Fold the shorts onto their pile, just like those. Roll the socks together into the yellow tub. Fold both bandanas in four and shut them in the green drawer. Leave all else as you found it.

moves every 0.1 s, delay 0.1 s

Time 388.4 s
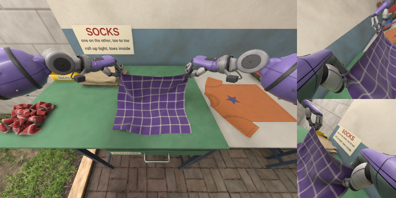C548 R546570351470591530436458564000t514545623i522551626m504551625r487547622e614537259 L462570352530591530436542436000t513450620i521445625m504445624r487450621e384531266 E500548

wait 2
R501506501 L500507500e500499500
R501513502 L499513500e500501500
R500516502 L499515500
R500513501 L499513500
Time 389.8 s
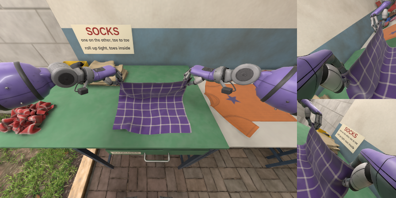C548 R546580347470591530436458564000t514545623i522551626m504551625r487547622e616540256 L461580347530591530436542436000t513450620i521445625m504445624r487450621e382534263 E500548

R499504478 L499504478
R499506479 L499505479
R499507480 L499507480
R499509481 L499509481
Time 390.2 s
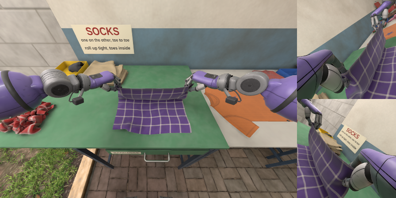C548 R545582338470591530436458564000t514545623i522551626m504551625r487547622e619538249 L460582338530591530436542436000t513450620i521445625m504445624r487450621e379535257 E500548

R499511481 L499511481
R498512481 L499513481
R498513481 L499514481
R499514481 L500514481
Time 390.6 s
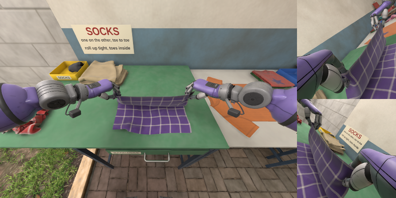C548 R545587329470591530436458564000t514545623i522551626m504551625r487547622e620538244 L460587329530591530436542436000t513450620i521445625m504445624r487450621e376537251 E500548

R499515482 L499514482
R499514483 L499514483
R499514484 L499514484
R499514485 L500514485
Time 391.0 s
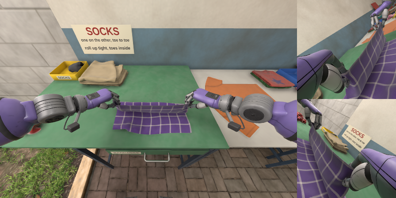C548 R544593321470591530436458564000t514545623i522551626m504551625r487547622e622537239 L459593321530591530436542436000t513450620i521445625m504445624r487450621e375539245 E500548

R499513486 L500514486
R499513486 L499514486
R499513487 L499513487
R499514487 L499514487
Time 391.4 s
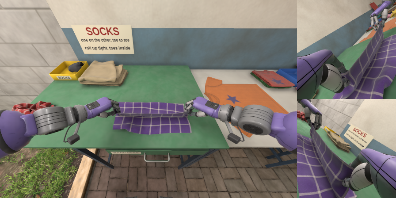C548 R544599315470591530436458564000t514545623i522551626m504551625r487547622e622538236 L459599315530591530436542436000t513450620i521445625m504445624r487450621e374541241 E500548

R499514488 L500513488
R499513489 L500513489
R500508493 L500508493
hold
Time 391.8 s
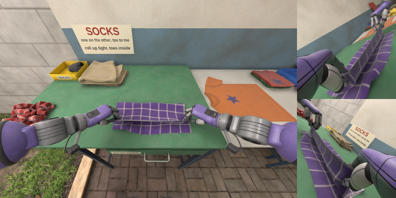C548 R544605310470591530436458564000t514545623i522551626m504551625r487547622e622541233 L459605310530591530436542436000t513450620i521445625m504445624r487450621e374543238 E500548

hold
hold
hold
R500491510 L500490510
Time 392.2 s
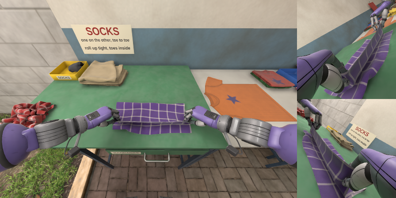C548 R544605309470591530436458564000t514545623i522551626m504551625r487547622e622541233 L459605309530591530436542436000t513450620i521445625m504445624r487450621e374544238 E500548

R501481520 L500481520
R501478524 L501478523
R501479525 L502478524
R501481524 L501481523e503489517
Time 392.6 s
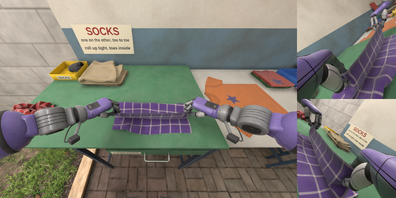C548 R544598318470591530436458564000t514545623i522551626m504551625r487547622e622538237 L459598317530591530436542436000t513450620i521445625m504445624r487450621e374541242 E500548

R502484523 L501484522
R502487523 L501487523
R502489525 L501489525
R501490525 L501489525
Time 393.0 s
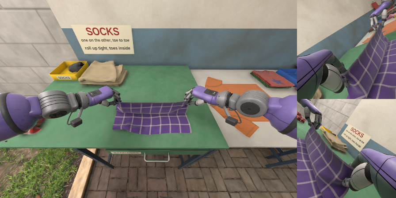C548 R545591328470591530436458564000t514545623i522551626m504551625r487547622e621538243 L460592327530591530436542436000t513450620i521445625m504445624r487450621e376538249 E500548

R501490526 L501490526
R501491524 L501491524
R501493521 L500492522
R501495516 L500495516
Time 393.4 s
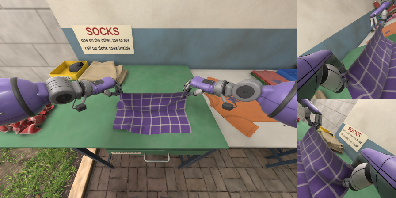C548 R545588339470591530436458564000t514545623i522551626m504551625r487547622e618539250 L460587338530591529436542436000t513450620i521445625m504445624r487450621e379535257 E500548

R501496511 L500497511
R501500503501500500500e499498503 L499501503501499500500
R501504496 L499505496501500499500
R500510489501500501500 L499509490501500499500
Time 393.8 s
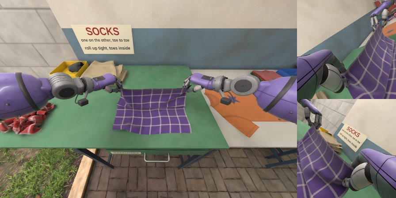C548 R545587342470591530436457564000t514545623i522551626m504551625r487547622e617540253 L460587341530590530436543436000t513450620i521445625m504445624r487450621e380534260 E500548

R500513486 L499512487501500499500
R499517483501500501500 L499516483501500499500
R499517482501500501500 L499517482
R499517482 L499517481501500499500
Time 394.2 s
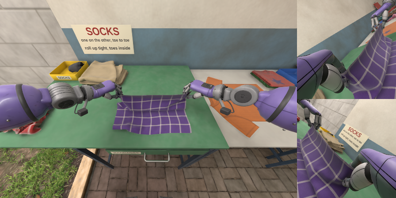C548 R545593336469590532437456563000t514545623i522551626m504551625r487547622e618540250 L460593335531590531436544437000t513450620i521445625m504445624r487450621e379538256 E500548

R499516483500500501500 L499515483
R499514484501500501500 L499515484501500499500
R499513485501500501500 L499514486501500499500
R499512486501500502500 L499512486501500499500
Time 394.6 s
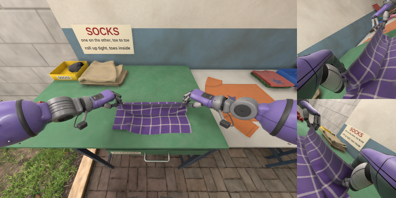C548 R545599329468589533437454563000t514545623i522551626m504551625r487547622e619541245 L460599328533589533437546438000t513450620i521445625m504445624r487450621e377544250 E500548

R500512487 L499512486501500499500
R499511487501500501500e502496498 L499511487501500498500
R499511486501499501500 L499511487501500498500
R499510487502499501500 L499511487501500499500
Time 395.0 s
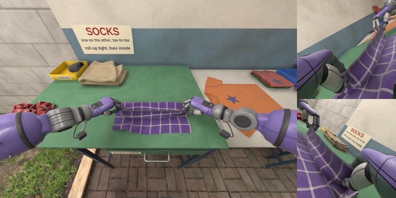C548 R545604323466588534438452562000t514545623i522551626m504551625r487547622e620541243 L459604322534587534438548438000t513450620i521445625m504445624r487450621e376548244 E500548

R499510486501500502500 L499510487501500499500
R499508487 L499508487501500499500
R499508487 L500508487
R499507487 L500507488
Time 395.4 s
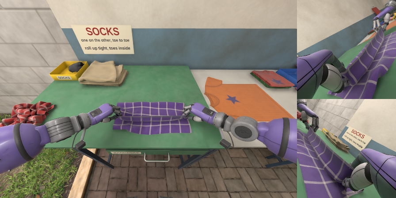C548 R544608317465587536439450561000t514545623i522551626m504551625r487547622e621541241 L459608316536587535439550439000t513450620i521445625m504445624r487450621e376553238 E500548

R500506488 L500506488
R500504493 L499504492
hold
hold
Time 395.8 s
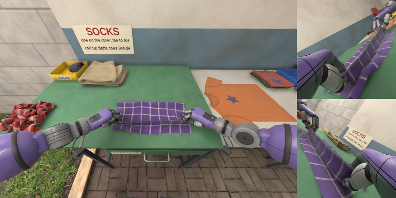C548 R544610313465587536439450561000t514545623i522551626m504551625r487547622e621541239 L459611312536587535439550439000t513450620i521445625m504445624r487450621e376555234 E500548

hold
R499499499i497483492 L500499500t506475485
R499497499t504519491i497487494m500494497r500501500 L500497500t505482490i499517492m500508496r500498500
R500497499t502503497i499500498m500502499r500508500 L500496500t503501499i500504497m500499499r500491500
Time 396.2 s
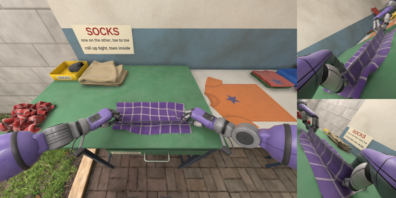C548 R544610313465587535439450562000t514545623i522551626m504551625r487547622e621541239 L459611312536587535439550439000t513450620i521445625m504445624r487450621e376554234 E500548

R501497500t502496500i500501499m500502500r500507500 L500497499t501512504i499499500m500498501r500492500
R500497499t502488502i501508500m500508501r500511500 L500497499t501520504i499492500m500492501r500491500
R500497499t502490502i500505500m500506501r500504500 L500498499t502517504i499495500m500495501r500496500
R500498498t501487501i500509500m500509500r500508500 L500499499t501513501i500492500m500493500r500493500
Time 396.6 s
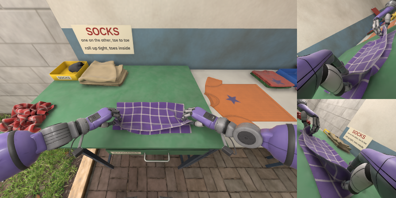C548 R544609312465587535439450562004t515538624i521557625m504557625r487557622e621540238 L459609312536587535439550439010t515465624i521440625m504440625r487440621e376553233 E500548

R500499498t500497500i500502500m500502500r500502500 L499499498t500502500i500498500m500499500r500497500
R500500496t500495500i500506500m500506500r500507500 L499500496t500504500i500494501m500494500r500493500
R500500492500500499500t500499500i500502500m500502500r500503500 L499500494499501501500t500501500i500498500m500497500r500497500
R501500488499500499500t500493500i500508500m500508500r500508500 L498500491t500507500i500493500m500493500r500493500
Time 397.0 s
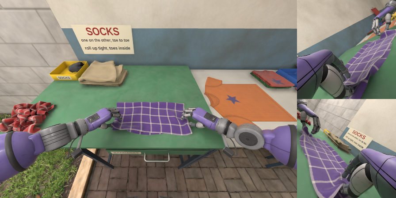C548 R544609311465587535439450561018t515530624i521563625m504563625r487563622e622540237 L458609310536587535438550439024t515472625i521434626m504434625r487433621e375553232 E500548

R501500485499500499500t500498500i500502500m500502500r500502500 L497500487500501501500t500502500i500499500m500499500r500499500
R501500481499500499500t500493500i500506500m500506500r500506500 L497500484499502501500t500506500i500494500m500495500r500495500
R501500480t500498500i500502500m500502500r500502500 L496500484t500502500i500498500m500498500r500498500
R501500481499500499500t500493500i500506500m500506500r500506500 L495500484499501501500t500504500i500496500m500496500r500496500
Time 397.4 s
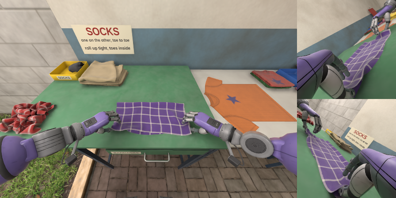C548 R545609304466588534438452562029t515525624i521569625m504569625r487569622e623537233 L457608305535588533436548440034t515477625i521429625m504429625r487429621e374550230 E500548

R503499482t500498500i500502500m500502500r500502500 L494500484499501501500t500502500i500499500m500498500r500498500
R506498484499500499500t500495500i500504500m500504500r500505500 L492498485499501501500t500503500i500497500m500497500r500497500
R508497486498499499500t501500500i499500500m501500500r501500500 L490497487499502501500t500499500i500501500m500501500r500501500
R508496488498499499500t500496500i500504500m500503500r500503500 L489496489499502501500t500503500i500497500m500498500r500498500
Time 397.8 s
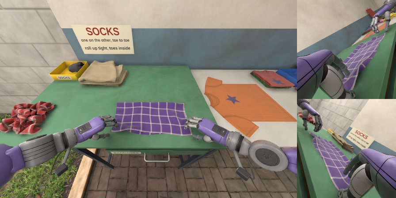C548 R547608296468589533438454563038t515520624i521573625m504573625r487574622e623534228 L454608298534589531435546440040t515480625i521426625m504426625r487425622e373545224 E500548

R508496491i500503500m500503500 L490496492499501501500m500498500r500498500
R508495493499500499500 L491496495499501501500
R508495493r500501500 L491495496499501501500t500501500
R508495493t500498500i500501500m500502500r500502500 L491495496499501501500t500501500i500499500m500498500r500498500
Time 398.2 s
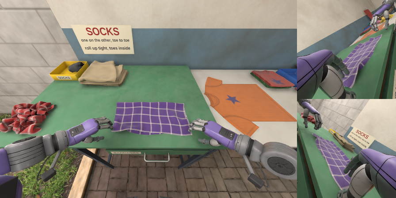C548 R550606292469590532437456563044t515518624i521576625m504576625r487576622e624529222 L450606295534589530433545441044t515483625i521424625m504424626r487424622e371539222 E500548

R509494491499501499500m500501500 L489493496t500501500i500499500e498488492
R511491489498501499500i500501500 L485490497499501501500e500491485
R512488488498501499500t500498500i500502500m500501500r500502500 L481488497498501502500t500502500i500498500m500498500r500498500e501494480
R515485486498501498500 L475486497498501503500e502495476
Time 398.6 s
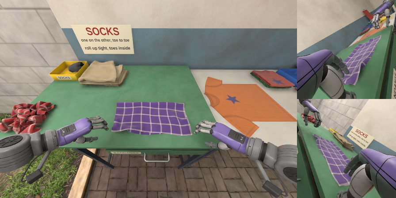C548 R555603288470591530437458565046t515516624i521577625m504577625r487578622e623524217 L444602293533590528431544442046t515483625i521423625m504422626r487422621e371533218 E500548

R517482485498501498500t500498500i500503500m500503500r500503500 L471483497497501503500t500503500i500497500m500498500r500497500e503497473
R518479485498502498500 L469479499497502503500r500498500e505502473
R516480486498502498500 L471480500e505506477
R508489493 L484489500499500501500e503503489
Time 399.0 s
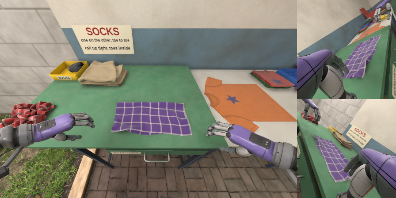C548 R563594281474592529437461568051t515514624i521580625m504580625r487581622e620508211 L431594292530592524428538442051t515486625i521420625m504420626r487419621e373532206 E500548

R502497498 Le502503497
hold
hold
hold
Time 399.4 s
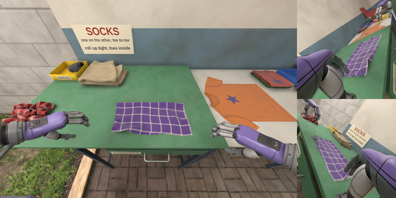C548 R564592280475593528437462568052t515514624i521580625m504581625r487581622e618502209 L429592292529593524428537442052t515486625i521420625m504420626r487419621e374534203 E500548

hold
L500500501
L500500502 B499500500
L500500503 B498500500
L500500503 B496500500
L500500504 B495500500
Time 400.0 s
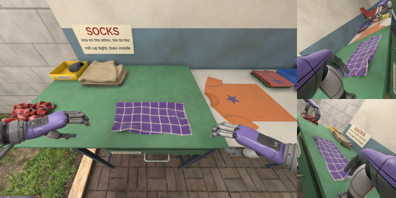C548 R564592280475593528437462568052t515514624i521580625m504581625r487581622e618502209 L429592293529593524428537442052t515486625i521420625m504420626r487419621e374534204 E500548

L500500505 B494500500
L500500507 B494500500
L500500508 B493500500
L499500509 B492500500
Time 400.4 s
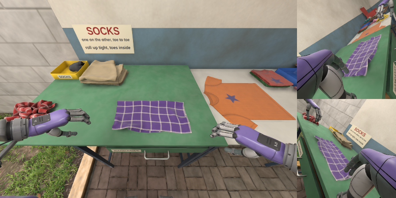C548 R564592280475593528437462568052t515514624i521580625m504581625r487581622e618502210 L429593295529593524428537442052t515486625i521420625m504420626r487419621e373534206 E500548

L499500509 B490499500
L499500510 B489499500
L500499511 B489500499
L500500513 B488500499
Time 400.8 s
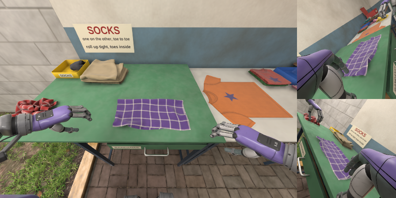C548 R564592280475593528437462568052t515514624i521580625m504581625r487581622e618502210 L429593299529593524428538442052t515486625i521420625m504420626r487419621e372534211 E500548

L499500513 B488500500
L499500513 B487500500
L500500514 B486500500
L500500514 B485500500
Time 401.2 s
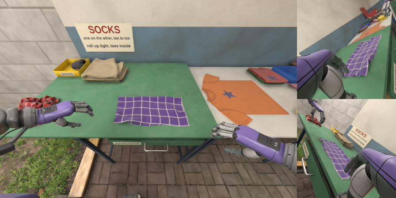C548 R564592280475593528437462568052t515514624i521580625m504581625r487581622e618502209 L428592305529593524428538442052t515486625i521420625m504420626r487419621e371533217 E500548

L499500515 B485499500
L499500516 B484499500
L500500516 B484500500
L500500516 B483500499
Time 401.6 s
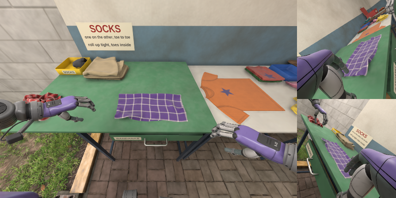C548 R564592280475593528437462568052t515514624i521580625m504581625r487581622e618502209 L428593312529593524428538442052t515486625i521420625m504420626r487419621e371532224 E500548

L498500517 B483500499
L499499517 B483500500
L500499517 B483499500
L499500518 B483499500
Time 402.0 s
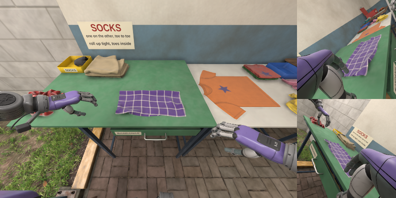C548 R564592280475593528437462568052t515514624i521580625m504581625r487581622e618502210 L428592319529593524428538442052t515486625i521420625m504420626r487419621e371531231 E500548

L499500517 B484500500
L499501517 B483500500
L499501517 B483500499
L500499516 B483499499
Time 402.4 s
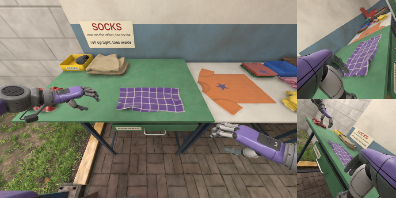C548 R564592280475593528437462568052t515514624i521580625m504581625r487581622e618502209 L428593327529593523428538442052t515486625i521420625m504420626r487419621e372529239 E500548

L500499516 B483499500
L500500516 B484500500
L499501515 B485500500
L498501516 B485500500
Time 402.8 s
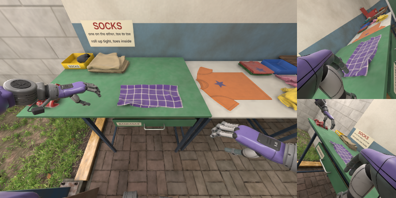C548 R564592280475593528437462568052t515514624i521580625m504581625r487581622e618502210 L428592334529593524428538442052t515486625i521420625m504420626r487419621e374529246 E500548

L499500515e504503511 B486500500
L500499514 B486500499
L500500513 B487499499
L500499513 B487499500
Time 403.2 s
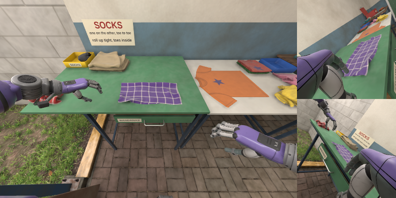C548 R564592280475593528437462568052t515514624i521580625m504581625r487581622e618502209 L427592340529593523428537442052t515486625i521420625m504420626r487419621e376529252 E500548

L499500512 B488500500
L499500511 B489500500
L499501509 B490500500
L500501509 B491500500
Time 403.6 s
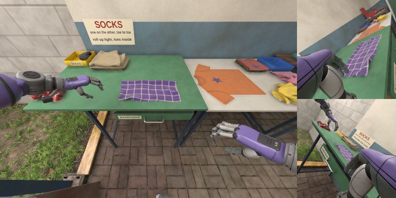C548 R564592280475593528437462568052t515514624i521580625m504581625r487581622e618502210 L427592346529593524428538442052t515486625i521420625m504420626r487419621e378529256 E500548

L500500508 B492500500
L500500507 B493500500
L499500507 B494500500
L500500506 B495500500
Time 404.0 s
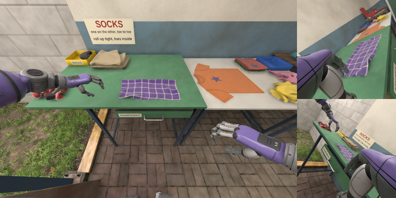C548 R564592280475593528437462568052t515514624i521580625m504581625r487581622e618502210 L427592349529593524428538442052t515486625i521420625m504420626r487419621e380529259 E500548

L500500504 B496500500
L500500503 B497500500
B498500500
hold
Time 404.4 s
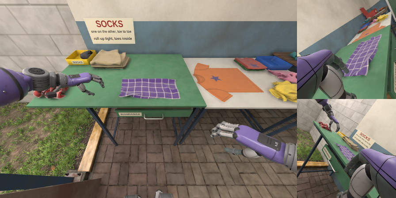C548 R564592280475593528437462568052t515514624i521580625m504581625r487581622e618502209 L427592351529593524428538442052t515486625i521420625m504420626r487419621e380529261 E500548

hold
R496503507500503500500t500501500i500499500m500498500r500498500
R492506514500505500500
R490507516501505500500t500502500i500498500m500498500r500498500e508538491
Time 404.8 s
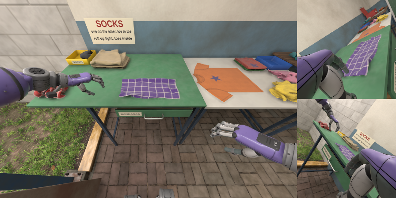C548 R563593281475593528438462569051t515514624i521580625m504580625r487581622e619505209 L427592351529593524428538442052t515486625i521420625m504420626r487419621e381529261 E500548

R494506511501505500500t501504500i500498500e504538484
R496504507500504500500t500501500m500499500r500499500e501537480
R494502505e499535482
R492502505t500499500e498533488
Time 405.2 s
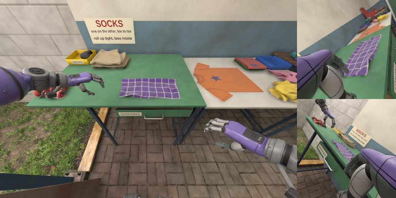C548 R560596286477593530443462573046t515517624i521578625m504578625r487579622e621521203 L427592351529593524428538442052t515486625i521420625m504420626r487419621e380529261 E500548

R493502505500501501500e498528492
R494502506500502501500
R495502506501502500500
R495503506501502500500
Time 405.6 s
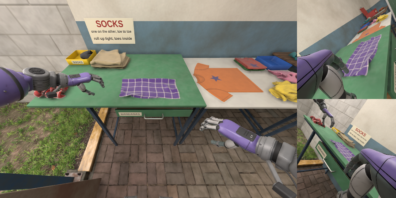C548 R557597288477592530445462574047t515516624i521578625m504578625r487578622e620534199 L427592351529593524428538442052t515486625i521420625m504420626r487419621e381530261 E500548

R495502506500502500500m500499500r500499500
R494503506500502500500t500503500i500498500r500498500e500512506
R492504507500502500500t501508499i500495499m500498499e500514508
R493506509500503500500t500503500i500498500m500499500e504505515
